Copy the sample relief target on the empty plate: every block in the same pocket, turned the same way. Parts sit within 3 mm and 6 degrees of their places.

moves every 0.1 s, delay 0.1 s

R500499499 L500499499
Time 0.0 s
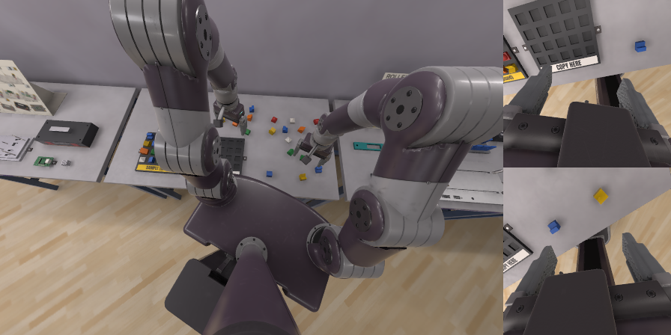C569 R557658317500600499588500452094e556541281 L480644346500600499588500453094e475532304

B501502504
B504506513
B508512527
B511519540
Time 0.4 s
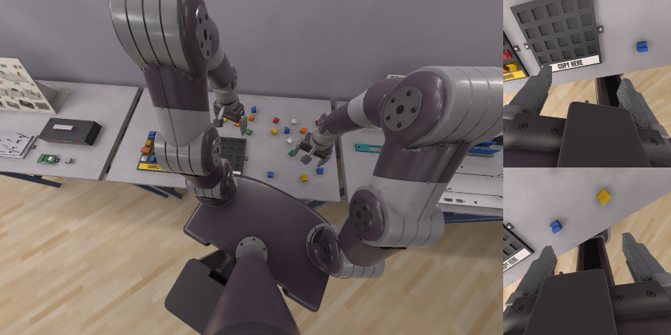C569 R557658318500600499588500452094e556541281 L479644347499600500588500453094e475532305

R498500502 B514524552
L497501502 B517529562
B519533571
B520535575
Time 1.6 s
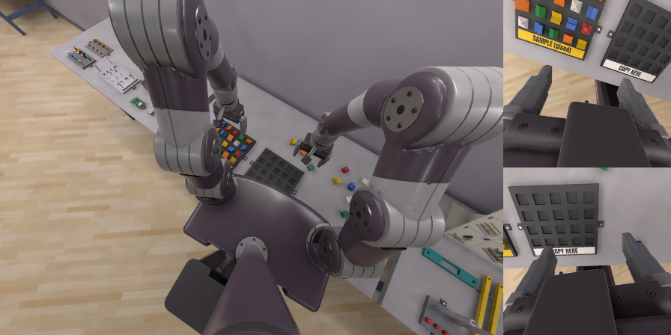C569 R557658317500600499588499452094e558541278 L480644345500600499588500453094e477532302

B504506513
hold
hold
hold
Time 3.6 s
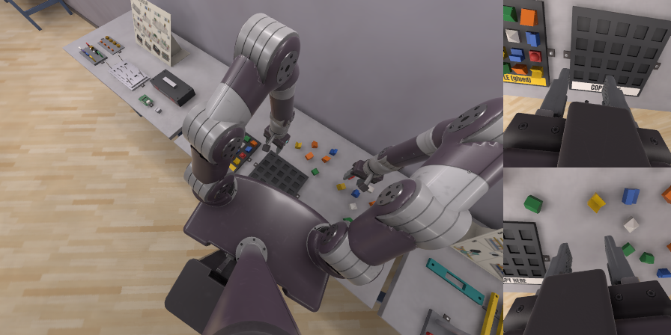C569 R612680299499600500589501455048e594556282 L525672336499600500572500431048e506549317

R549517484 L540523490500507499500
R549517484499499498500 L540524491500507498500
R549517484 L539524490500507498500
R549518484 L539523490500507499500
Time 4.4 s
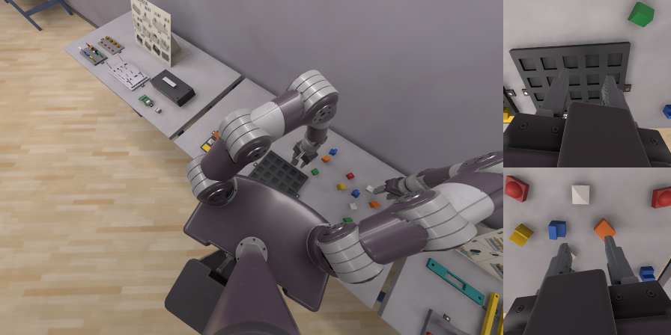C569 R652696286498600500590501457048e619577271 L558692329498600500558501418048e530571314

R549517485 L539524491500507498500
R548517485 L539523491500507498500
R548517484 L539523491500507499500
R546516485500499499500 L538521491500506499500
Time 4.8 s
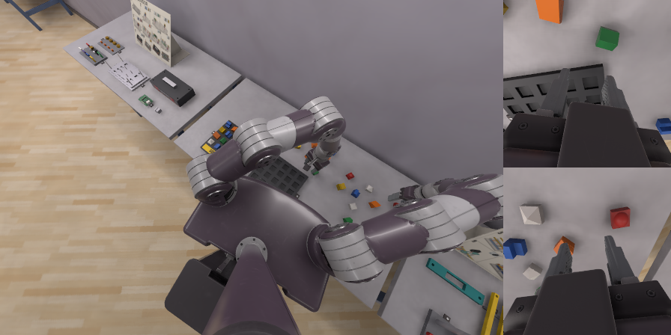C569 R673704280499600500591501458048e627593265 L575702326499600500549500413048e539585311

R535511489 L529515493500505499500
R521506493 L518509495500504498500
R509502497500500498500 L507503498500503498500
hold
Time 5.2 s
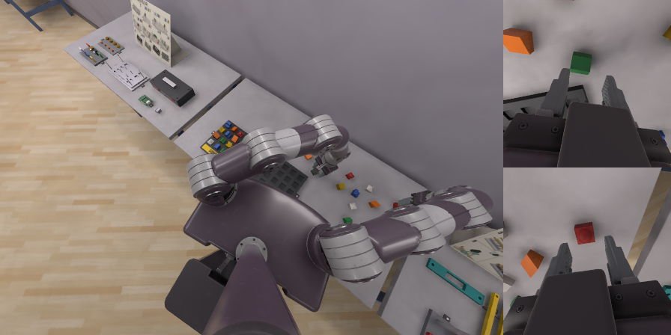C569 R685709276499600500591501459048e630611260 L585709323499600500543500410048e543597308

R499498500
L499499500
hold
hold
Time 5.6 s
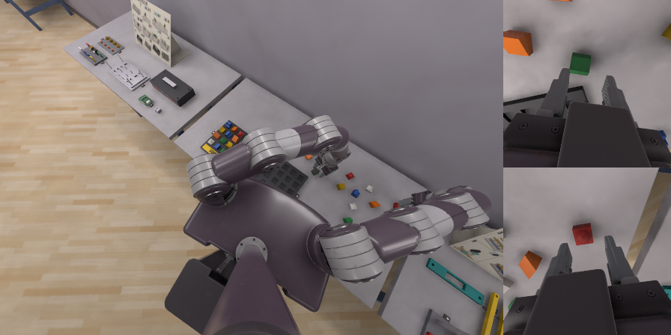C569 R686709276500600500591500459048e630612260 L586709323500600500542500409048e544598308

R497498500
R496497499 L498498500
hold
hold
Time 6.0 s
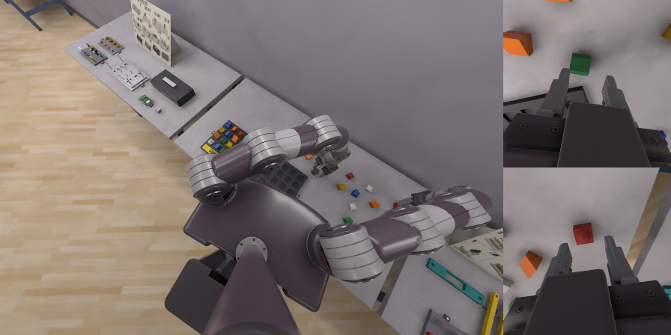C569 R686708276500600500591500459048e630612260 L586709324500600500542500409048e544597308

hold
L498499503
R498498500 L497500506
L497506507
L497513506
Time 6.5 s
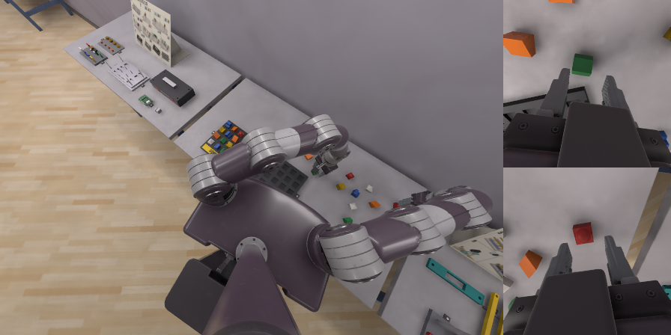C569 R686709276500600500591500459048e630611260 L586709324500600500542500409048e544598309

L497517503
L498517501
L499513500
L499508499
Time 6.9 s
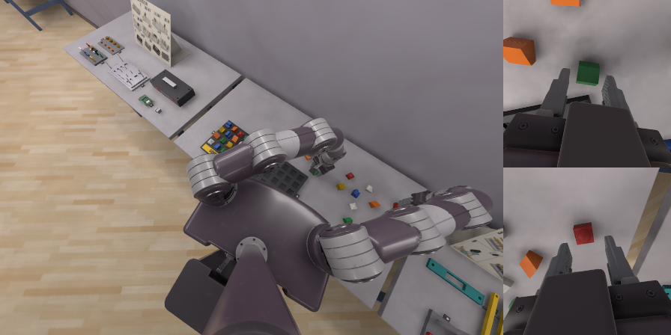C569 R686708276500600500591500459048e630611260 L585715326500600500542500409048e544604310

L499503499
hold
hold
L498499500500500500469
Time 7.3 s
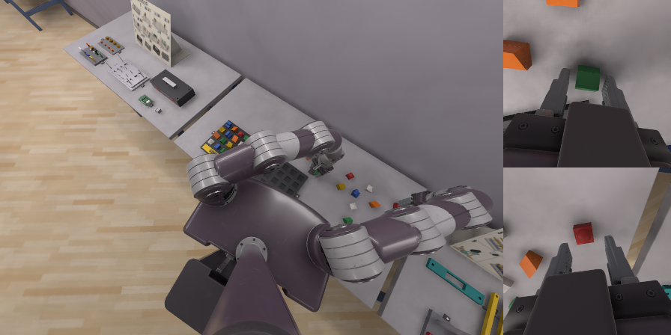C569 R686708276500600500591500459048e630611260 L585718326500600500542500409048e544606310

hold
L499500500
hold
hold
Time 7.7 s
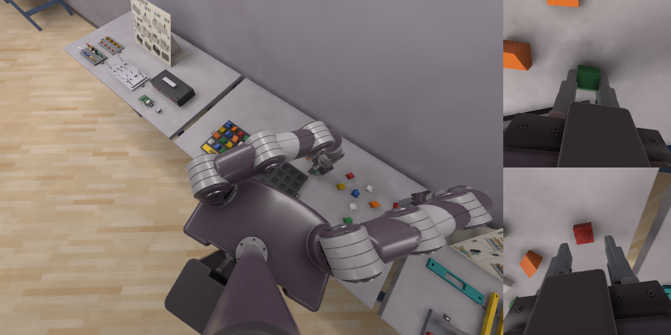C569 R686708276500600500591500459048e630611260 L585718327500600500542500409029e544607310

hold
L499488499
L498476499
L492470499500504500500
L484472498500510500500
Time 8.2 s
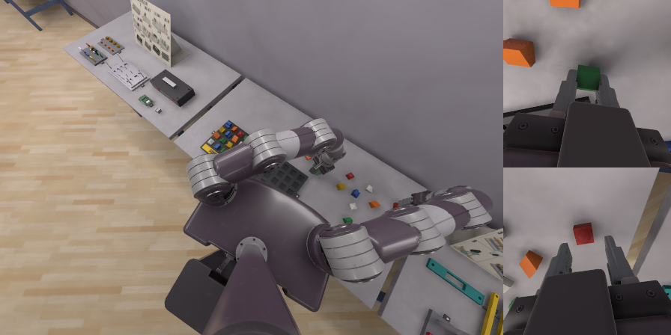C569 R686708276500600500591500459048e630611260 L585713326500600500542500409029e544602309

L473477497500515500500
L463483496500517501500
L458491496500518501500
L457496496500519501500
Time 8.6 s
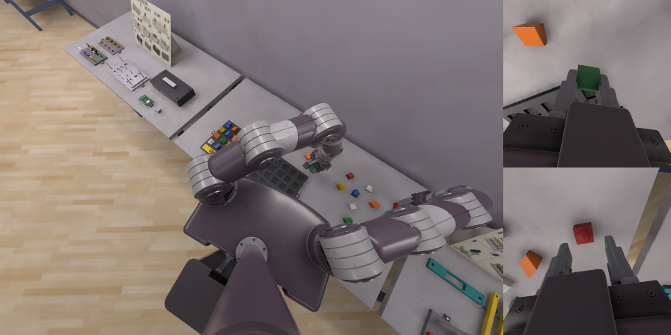C569 R686708276500600500591500459048e630611260 L576704325501600500524500403029e540588310

L457498496501520501500
L457499496501519501500
L457499496500519501500
L457500495500519501500
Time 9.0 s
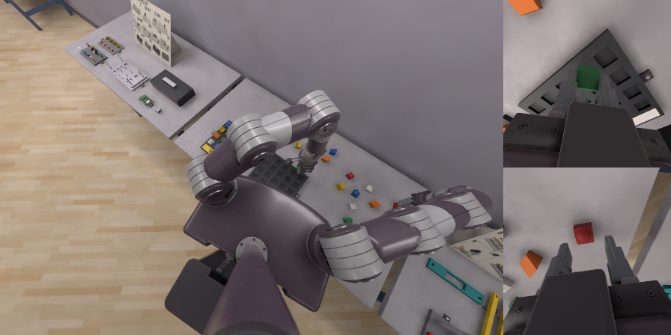C569 R686708276500600500591500459048e630611260 L561703324501600500500500400029e535580312

L457500496500519500500
L457499496500519500500
L457499496500519501500
L457500495500519501500
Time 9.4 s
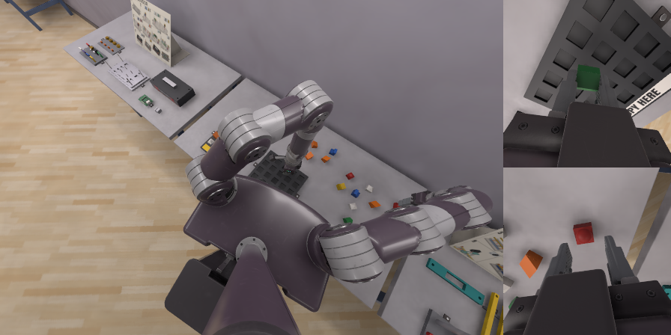C569 R686708276500600500591500459048e631611260 L541703322501600500469500405029e530577315

L459501495500519500500
Re499502500 L462502496500518500500e482502507
L471503498501515501500
L480503498501511501500
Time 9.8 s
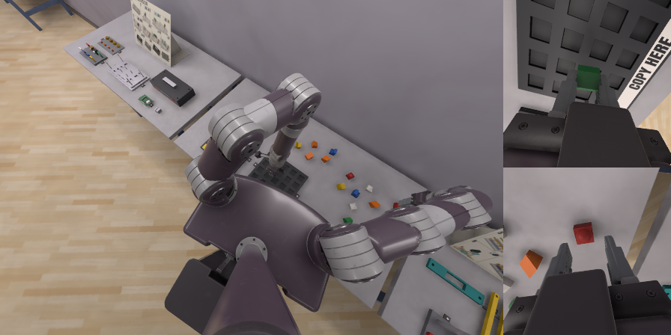C569 R686708276500600500591500459048e631611260 L524703320501600500444500417029e523576319

L490501499500506501500
L497500499
hold
hold
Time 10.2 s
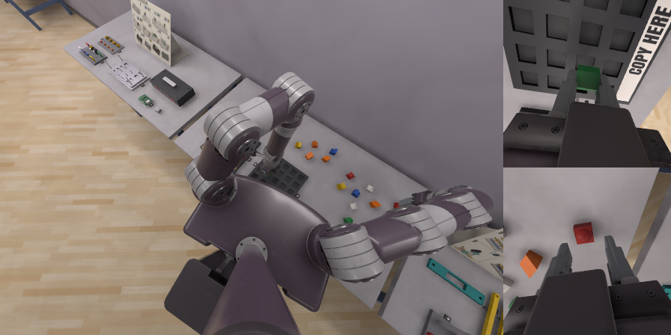C569 R686708276500600500591500459048e631611260 L520704320500600500436500424029e521577320

R496508501 L499508501
R494517502500501499500 L499516503
R495521502 L499520503
R498517501 L499518502
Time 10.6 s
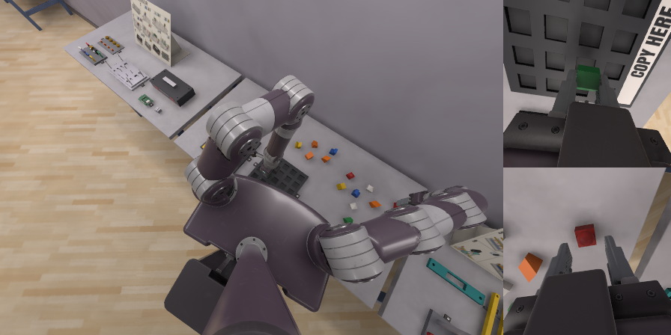C569 R685712276500600500591500458048e630614260 L520707320499600500436499423029e523580322

R498513500 L498515500
R499507499501500500469 L498510499
R498503499 L499507499
L499505500
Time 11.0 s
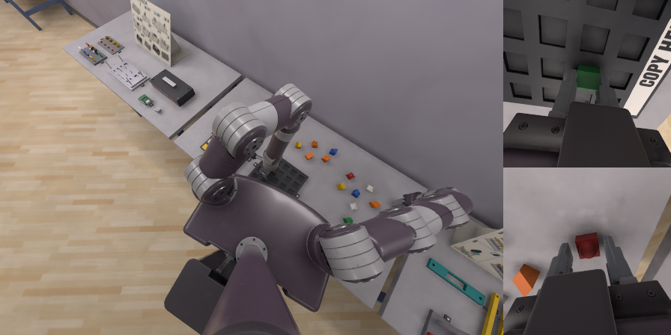C569 R685717276500600500591500458046e629621260 L520714321499600500436499423029e524587323

hold
R498501500
hold
hold
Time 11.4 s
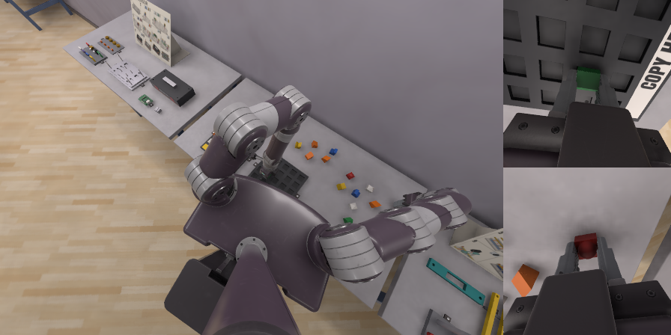C569 R685718277500600500591500458029e629622260 L520715321500600500436500423029e524589324

L499499500
hold
hold
hold
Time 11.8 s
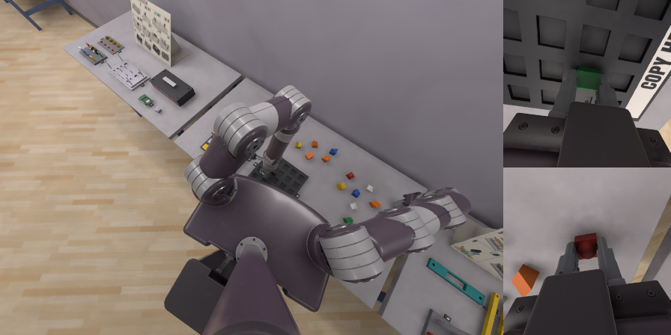C569 R685718277500600500591500458029e629622260 L520715321500600500436500423029e524588323

R498487500 L499499500500500500510
R496474500 L499500500500500500508
R490467501500501500500 L499499499
R479469502499502500500 L498498499
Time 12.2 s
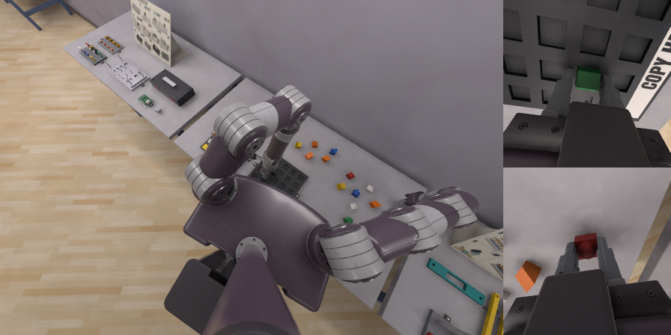C569 R685713277500600501591500458029e630615260 L520715321499600500436499423038e524588323

R464475504500502500500 L498495499
R451481506500503501500 L498491500500500499500
R444489507500503501500 L499482500
R442494507500503501500 L499474500
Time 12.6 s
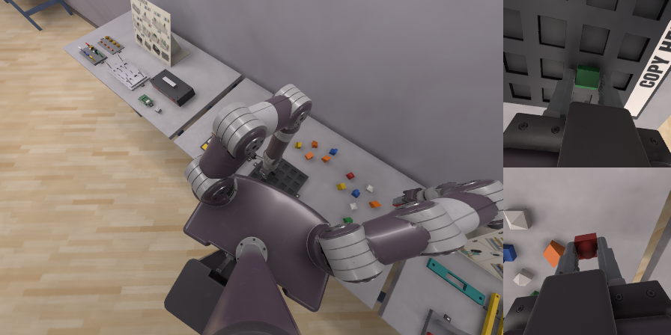C569 R672704279501600500589499455029e627593263 L520714321500600500436500423037e523587323

R442497507500503501500 L500479501500498500500
R443498507500503501500 L500490503500497500511
R443499507500503501500 L501496506500496500500
R443500507500503501500 L502497509500495500500
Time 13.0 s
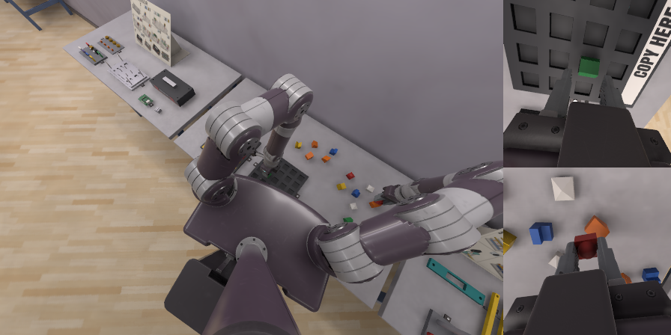C569 R649702282501600500587499451029e620582269 L520706322500600500437500422049e522579322

R442499507500503501500 L503498510500494500500
R442499507500503501500 L503499510500494500500
R442499507501502501500 L503499510500494500500
R442500507500503501500 L502499510500494500500
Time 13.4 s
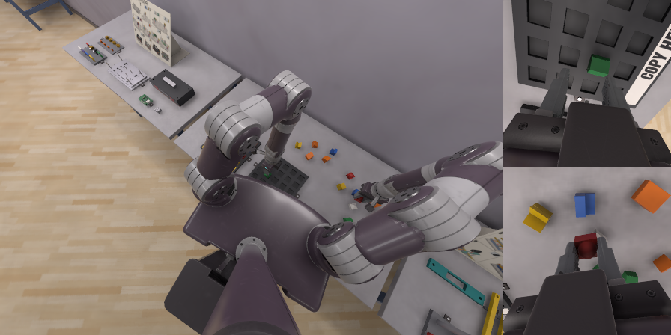C569 R625702285501600500585499447029e612576276 L522705326500600500444500417048e521578324

R443499507500503501500e474497527 L503499510500494500500e498500503
R443499508500503500500 L503500510500494500500
R442499508501503500500 L503500510500494499500
R441500507501503501500 L502500509500494499500
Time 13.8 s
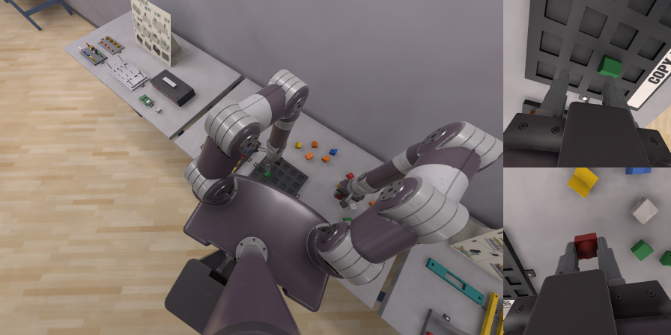C569 R602703288501600500583499444029e600576287 L523706330500600500451500413048e520579325

R443499507501503502500 L501499506500495500500
R443499507500503502500 L501499503500497500500
R442499507500502501500 L500499501
R442500507501502501500
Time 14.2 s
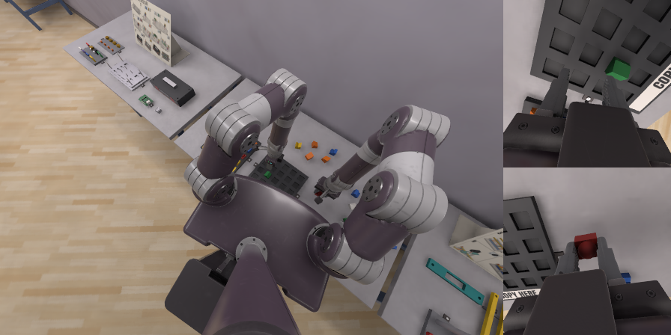C569 R579703291501600500580499440029e581576298 L525706333500600500458500409048e519579326

R443501507501503502500
R448501506501503502500
R461502504500502502500
R475503502500502501500
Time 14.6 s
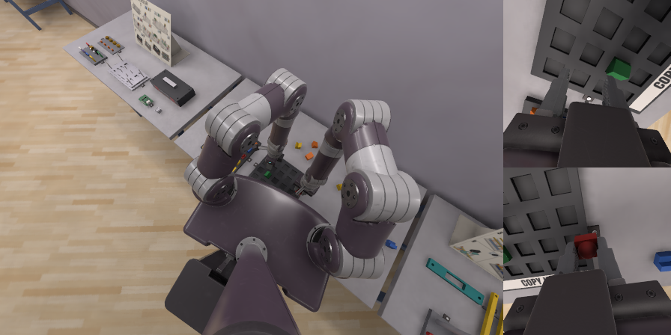C569 R557704295501600500577499437029e556577303 L525706333500600500458500409048e520579326

R488503501
hold
hold
L500499499
